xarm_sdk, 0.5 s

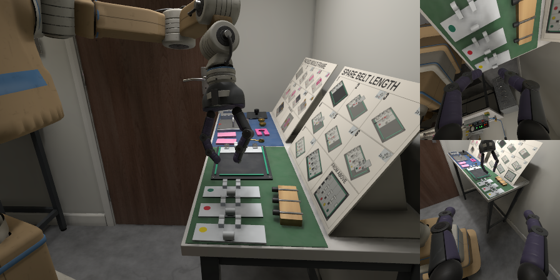R 313 -99 242, 27 85 -46, 96 -29 4, 126, tips 0 -74 146, 0 74 147. L 436 292 128, 16 -31 -94, 98 -3 18, 29, tips 0 23 146, 0 -23 147. Camera 623 -167 347, -41 84 -34, 91 42 -6
right.set_servo_cartesian([313.3, -99.3, 242.2, 175.5, -62.8, 77.1])
right.set_gripper_position(850)
right.move_thumb(0.0, -74.4, 146.1)
right.move_index(0.0, 73.6, 146.7)
left.set_servo_cartesian([436.1, 292.4, 128.5, 169.4, 17.2, 84.9])
left.set_gripper_position(198)
left.move_thumb(0.0, 23.3, 146.0)
left.move_index(0.0, -22.6, 146.6)

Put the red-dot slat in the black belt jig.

right.set_servo_cartesian([313.4, -99.8, 242.1, 175.4, -62.9, 77.2])
left.set_servo_cartesian([445.9, 274.5, 82.5, 179.2, 4.1, 105.2])
left.move_thumb(0.0, 23.9, 146.4)
left.move_index(0.0, -22.9, 146.7)
